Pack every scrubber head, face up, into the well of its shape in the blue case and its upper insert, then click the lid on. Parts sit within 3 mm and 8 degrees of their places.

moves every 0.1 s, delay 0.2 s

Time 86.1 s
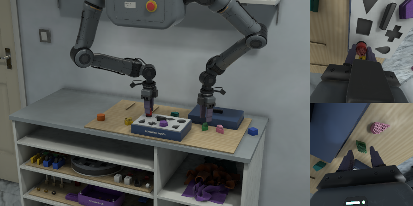C520 R566714780500600500544500410049e613597743 L492709793500600500462500408032e413626762

R499517500 L500502500
R500515500 L500502501
R500511500500500500460
R500506500500500500460 L500502500
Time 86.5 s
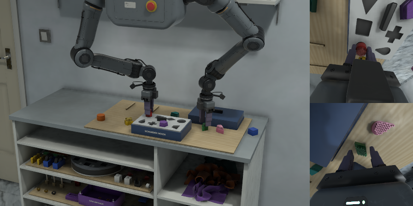C520 R565721779500600500544500410049e610601744 L492711792500600500462500408032e413626763

R500503500500500500460 L500503500
R500501500500500500460 L500504501
R500500500500500500468 L500504500
L500504500
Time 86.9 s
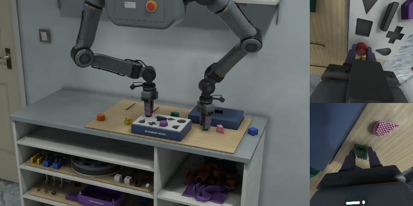C520 R565724779500600500544500410033e608602744 L492712792500600500462500408032e413626763

L500503500
hold
hold
L500501500500500501510
